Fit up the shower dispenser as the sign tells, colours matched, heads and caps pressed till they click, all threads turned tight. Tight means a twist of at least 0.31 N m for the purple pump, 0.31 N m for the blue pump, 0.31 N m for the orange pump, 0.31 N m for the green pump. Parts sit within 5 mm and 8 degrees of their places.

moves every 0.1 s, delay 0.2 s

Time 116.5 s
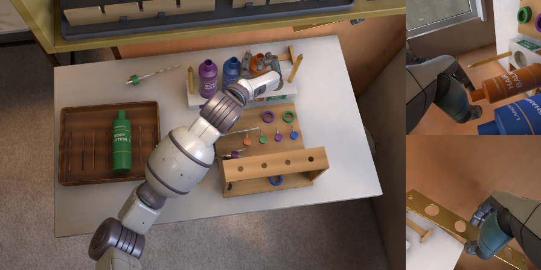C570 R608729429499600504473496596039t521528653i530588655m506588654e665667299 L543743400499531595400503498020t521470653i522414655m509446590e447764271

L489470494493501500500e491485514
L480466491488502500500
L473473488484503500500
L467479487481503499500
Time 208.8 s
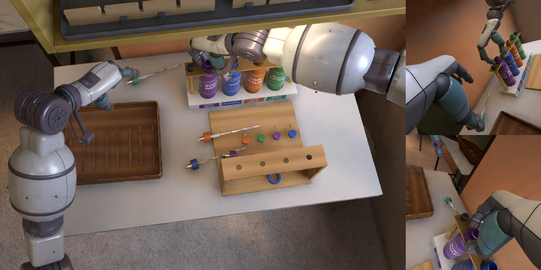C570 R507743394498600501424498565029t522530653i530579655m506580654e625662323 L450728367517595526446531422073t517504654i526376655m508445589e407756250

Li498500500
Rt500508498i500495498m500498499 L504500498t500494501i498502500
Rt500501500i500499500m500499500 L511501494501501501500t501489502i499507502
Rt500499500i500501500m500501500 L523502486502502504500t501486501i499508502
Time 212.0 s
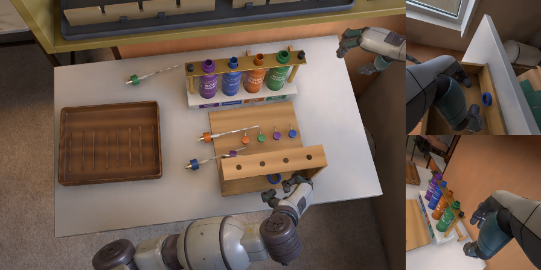C570 R610728389479596518427472562047t521524654i530592655m505592655e691673264 L559779317469575558411500454027t524475633i525409635m509446593e447774257

R532501498 L500507507
R518501499
R507500500500500500500
hold
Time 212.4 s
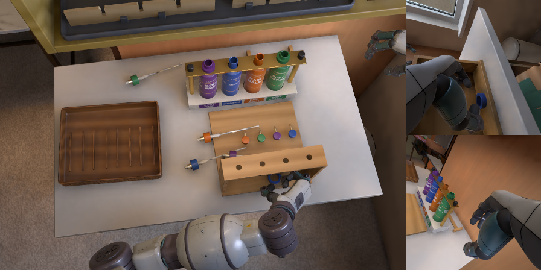C570 R624728388477595520427469561047t521524654i530592655m505592655e693675258 L560784320470574560411500455027t524475633i525409635m509446593e446774256

L500500500
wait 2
L499504504
L497509509
L495514513
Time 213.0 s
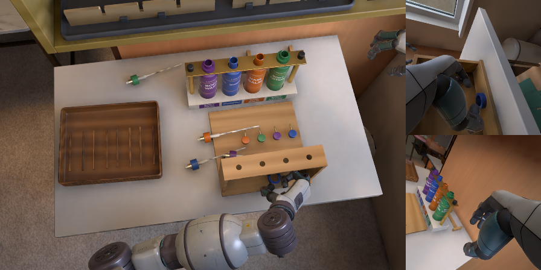C570 R625728388477595520427469562047t521524654i530592655m505592655e694675257 L560784320470574560411500455027t524475633i525409635m509446593e446774256

R500500501 L495515513
L495513511e493498502
Re500497500 L496509508
L497505505
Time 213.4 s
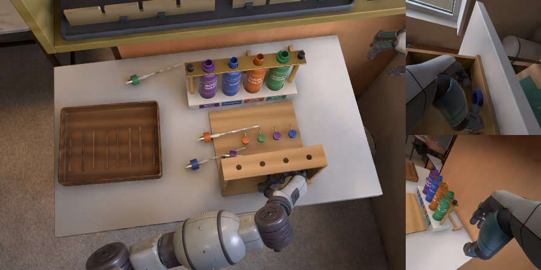C570 R625728388477595520427469562047t521524654i530592655m505592655e694675257 L558789325470574560411500455027t524475633i525409635m509446593e443773256

hold
L500501499
hold
hold
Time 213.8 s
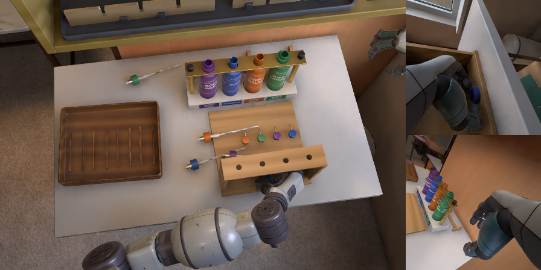C570 R625728388477595520427469562047t521524654i530592655m505592655e694674257 L557791327470574560411500455027t524475633i525409635m509446593e442772256

hold
L500502500t500497500i500504500
L500503500t500495500i501505500
hold
Lt500497500i500505500
Lt500498500i500505500
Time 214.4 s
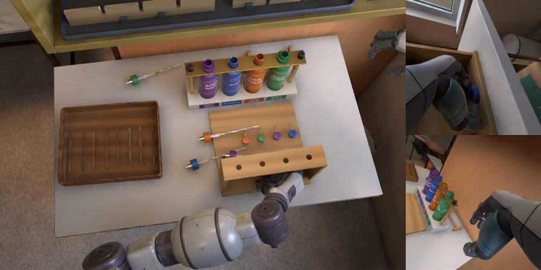C570 R625728388477595520427469562047t521524654i530592655m505592655e694674257 L557791327471574560411501455024t524473633i525410635m509446593e442772256

Lt500498500i501505500
R500500500 Lt500498500i501505500
L500501498t500501500i500502499
L502496494t501499499i501504498m500500497
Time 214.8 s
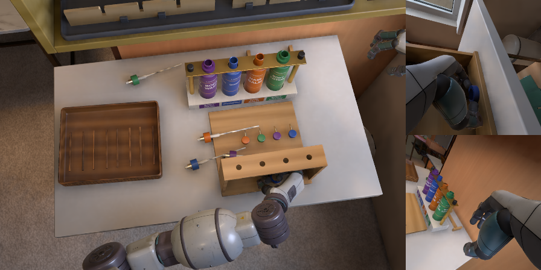C570 R625728388477595520427469562047t521524654i530592655m505592655e694674257 L558791327471574560411501455019t524469633i525413635m509446593e442772256

L504489490t501496499i501506498m500501496
L506482488i501504499m500500496
L507481486t500497499i500502500m500500496
L508480485m500500496
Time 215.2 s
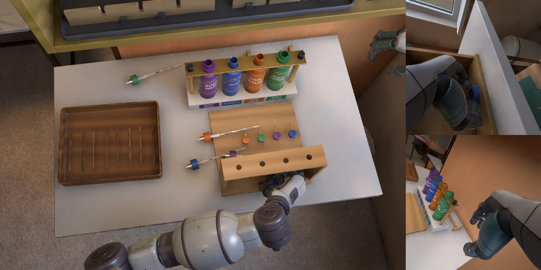C570 R625728388477595520427469562047t521524654i530592655m505592655e694674257 L558788324471574560411501455018t524470633i526415634m509446589e443773256

L507477483m500500496
L507471481500498500500t500498500m500500497e516502508
L503464481500496500500m500499498
L498455482500493500500
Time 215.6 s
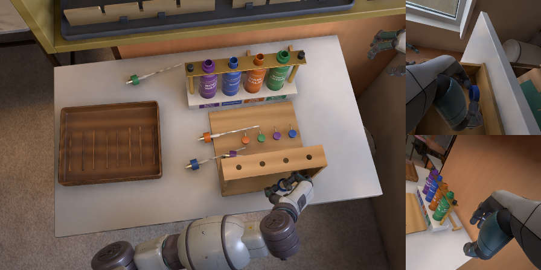C570 R625728388477595520427469562047t521524654i530592655m505592655e694674257 L561780318470574560411501455018t525469633i525414635m509446584e447774256

L492448484500490500500t500497499i501504499m500499498
L490446487500489500500m500500498e532496516
L487448497500488500500t500496499i501505499m500500497e531491521
L483451511500487500500t500495498e527487525
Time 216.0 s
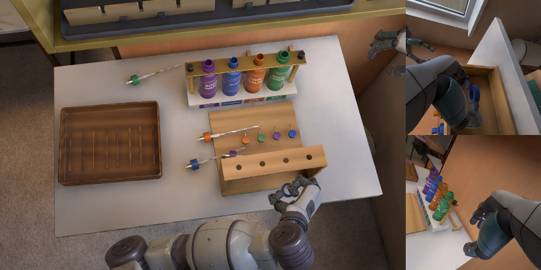C570 R625728388477595520427469562047t521524654i530592655m505592655e694674257 L559758310465575556416502445019t525469633i526415635m509445582e459774262

L481458526500487500500i501506498e520485526
L480468539500489500500m500499499e510484524
L481476548500490500500t500494499i501507498e502483522
L480481551500491500500
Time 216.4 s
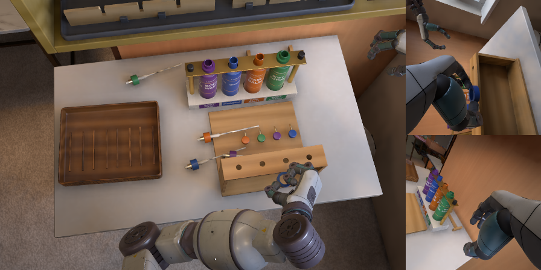C570 R625728388477595520427469562047t521524654i530592655m505592655e694674257 L552741318457575550426503432018t524468633i526415635m509444579e467768271

L481483552501491500500
L481483552501491501500
L481484552501492501500
L481485553501493500500
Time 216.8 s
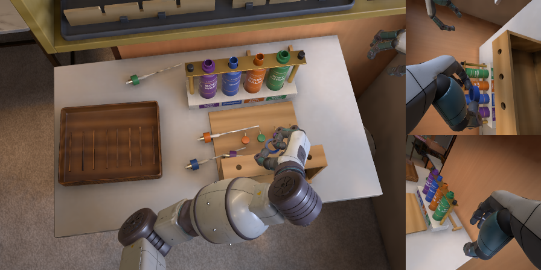C570 R625728388477595520427469562047t521524654i530592655m505592655e694674257 L545735336451575545434502425019t524469633i526415635m509444579e467763277

L481489554501493500500e494483517
L481493554501494500500e494483516
L482497554501495500500e494484514
L483502555500496500500e495486511
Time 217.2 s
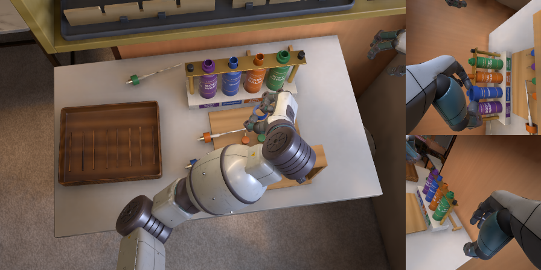C570 R625728388477595520427469562047t521524654i530592655m505592655e694674257 L537729357446575539443502418019t524469633i526415635m509444579e466756284

L483505555501496500500e495487510
L484510554501497500500
L484514553
L486516551501500501500
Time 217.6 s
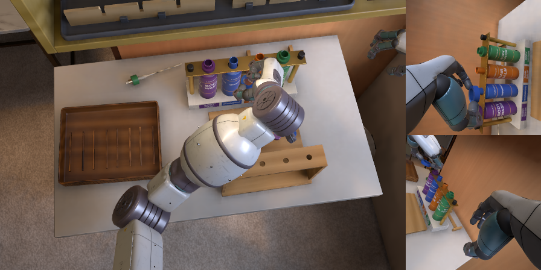C570 R625728388477595520427469562047t521524654i530592655m505592655e694674257 L530730378444575535449501414019t524469633i526415635m509444579e465750290

L488515543501500501500
L492511530
L496507517
L498503507
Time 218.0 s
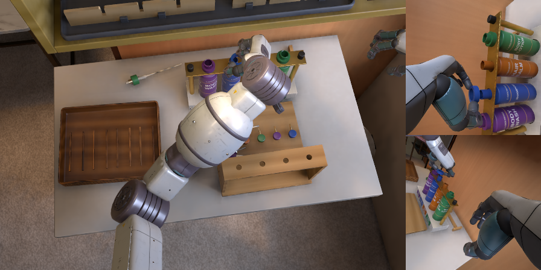C570 R625728388477595520427469562047t521524654i530592655m505592655e694674257 L524736397442574533450500413019t524469633i526415635m509444579e464746293

L499501502t501496499i500504499
Lt501497499i500503499
Lm500501502
Lm500501503
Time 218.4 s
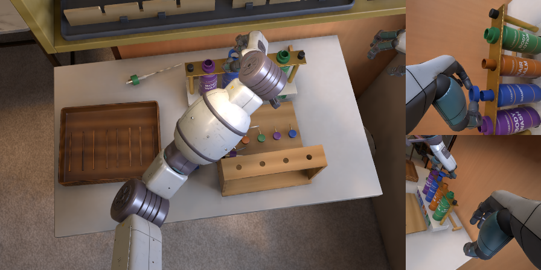C570 R625728388477595520427469562047t521524654i530592655m505592655e694674257 L523737400442574534450501413019t524469633i525415636m509444579e464746293

hold
L500501500
L499503498
L498507497499500500500
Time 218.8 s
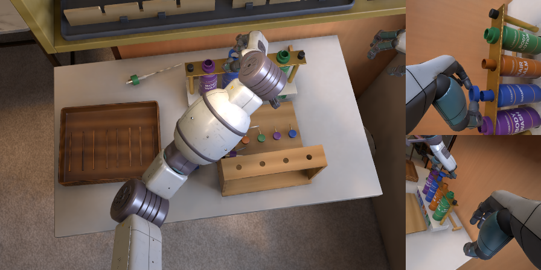C570 R625728388477595520427469562047t521524654i530592655m505592655e694674257 L523737400443574534450501414018t525469633i525415636m509445582e464746293

L498509497
L498509499
L499509500
L500508500
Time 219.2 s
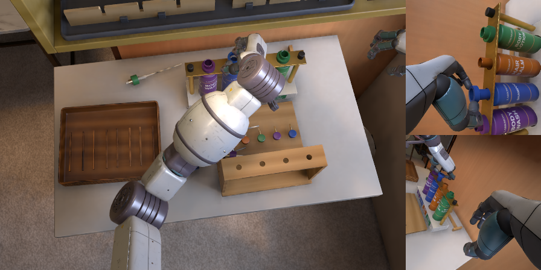C570 R625728388477595520427469562047t521524654i530592655m505592655e694674257 L523740399443575534450501414018t525469633i525415636m509445582e463747292

L500505500
hold
hold
hold
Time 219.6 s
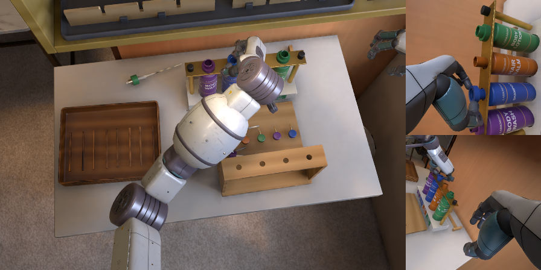C570 R625728388477595520427469562047t521524654i530592655m505592655e694674257 L523742399443575534450500414018t525469633i525415636m509445582e463748291

L500504500
L500509500
L500512500
L500510500
L500507500
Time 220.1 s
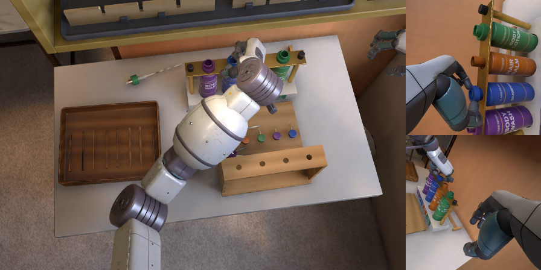C570 R625728388477595520427469562047t521524654i530592655m505592655e694674257 L522745399443575534450500414018t525469633i525415636m509445582e463749290

hold
hold
hold
Lt500498499i501503499m500500501
Lt500499500i500501500m500500501
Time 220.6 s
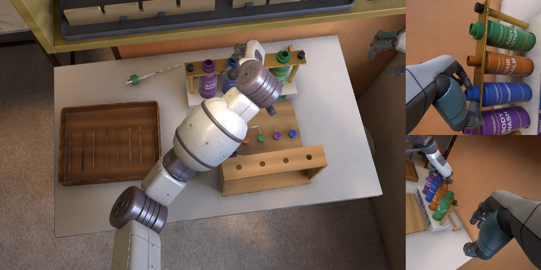C570 R625728388477595520427469562047t521524654i530592655m505592655e694674257 L523747399443575534450501414018t525469633i525415635m509445582e463750289

Lt500501500i500499500m500500499
Lm500500499
Lt500501500i500499500
Lt500501500i500499500
Lt500504500i499497500
Lt500507501i499494500m500501503
Lt500507501i499494500m500501507
L500500500t500505500i500497500m500500507
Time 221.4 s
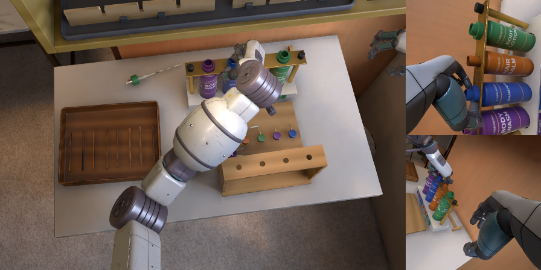C570 R625728388477595520427469562047t521524654i530592655m505592655e694674257 L523747399443575534450501414025t524473633i525410635m509445582e463750289

Li500500499m500500507
Li500501500
Lm500500503
Lt500499500
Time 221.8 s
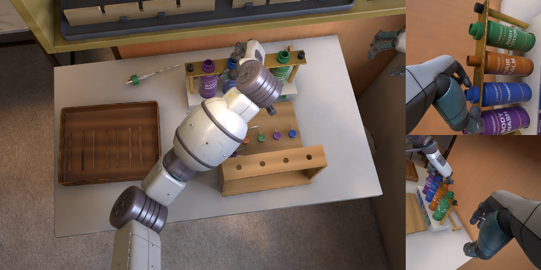C570 R625728388477595520427469562047t521524654i530592655m505592655e694674257 L523747399443575534450500414031t524478633i524408635m509446591e463750289

L500499500
L500494500t500498501
L500487500e498493506
L500481500t500498500
L500479500
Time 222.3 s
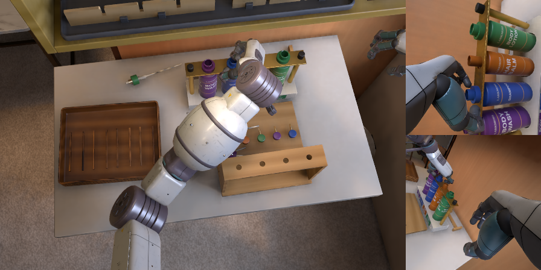C570 R625728388477595520427469562047t521524654i530592655m505592655e694674257 L523744399443575534450500414029t524476634i524408635m509446593e463749290

L500479501
L500484501
L500491500
L501496500
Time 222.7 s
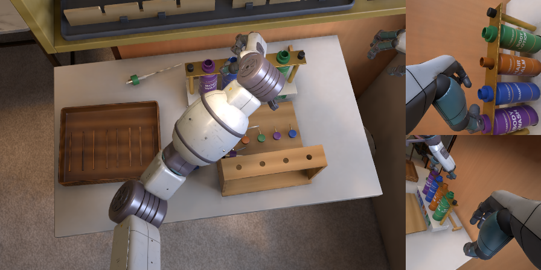C570 R625728388477595520427469562047t521524654i530592655m505592655e694674257 L522737399443575534450501414028t524475633i524408635m509446593e463746293

hold
hold
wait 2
Lt500503504i499496506
Lt500512515i497485516
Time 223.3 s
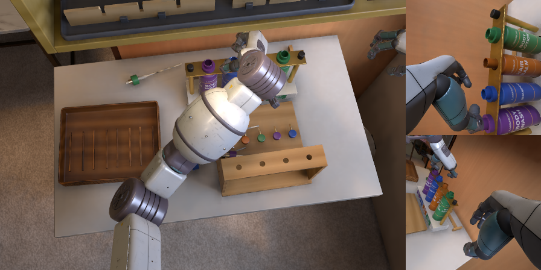C570 R625728388477595520427469562047t521524654i530592655m505592655e694674257 L523736399443575534450501414028t524475633i524408635m509446593e463745294

Lt502526519i497472517
Lt499531513i499473510
Lt498524504i501481501
Lt497512499
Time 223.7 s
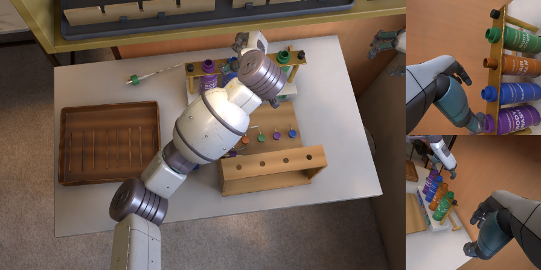C570 R625728388477595520427469562047t521524654i530592655m505592655e694674257 L523736399443575534450500414068t525500653i521378654m509446593e463745294

Lt498505499i500497499
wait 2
L498498497499499498500t500497501i500502501
L497495493498498495500t500494502i500506502
L495490487497497490500t500491501i500509501e490499499
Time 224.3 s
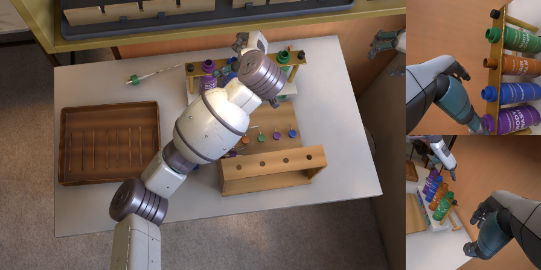C570 R625728388477595520427469562047t521524654i530592655m505592655e694674257 L523736399443575534450500414085t521514652i522371653m509446593e463745294

L493487482496496486500t500489501i500510501e482495500
L490484479495495483500t500490500i500510500e477493500
L490485478494495482500t500490500i500509500e477494499
L489485477493495482500t500491500i500510500e477495498
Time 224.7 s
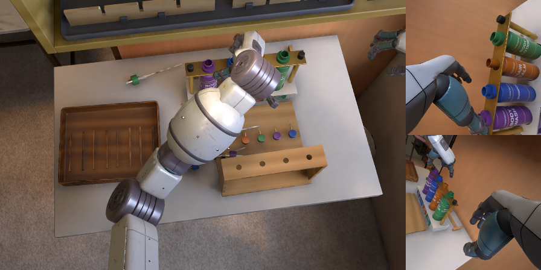C570 R625728388477595520427469562047t521524654i530592655m505592655e694674257 L521732393453584528454504411067t522502654i522382655m509446593e458744293

L490486477493495482500t500490500i500510500e477496497
L490486478493495482500t500491500i500510500e477496496
L492488478493495482500t500492500i500510500e479498495
L492490479492494482500t500492500i500511500e486503493
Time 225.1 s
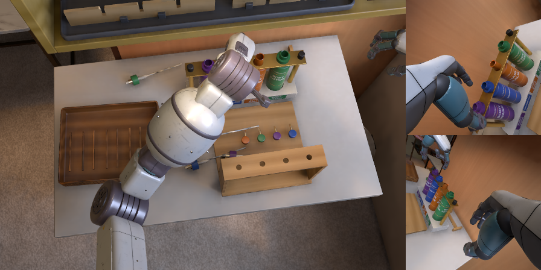C570 R625728388477595520427469562047t521524654i530592655m505592655e694674257 L518727385471594520460507408051t522491654i522394655m509446593e451743292

L494494480491494482500t499491499i500511500e488505492
L495495483491494483500t500491500i500505500e487504493
L496498484491494484500t500501500e492507492
L497503483490494484500t500498499i500505499m500500499e500515488
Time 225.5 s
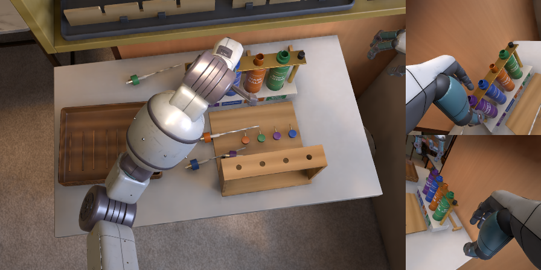C570 R625728388477595520427469562047t521524654i530592655m505592655e694674257 L516723375498600507470506405031t521479653i522409655m509446593e442744289

L499508482490494484500t500499500i500502500m500500501
L500521480491494486500t500495500
L501535478492494490500t500499500i500501500m500500501
L502546477493495493500t500494499i501506499m500500498
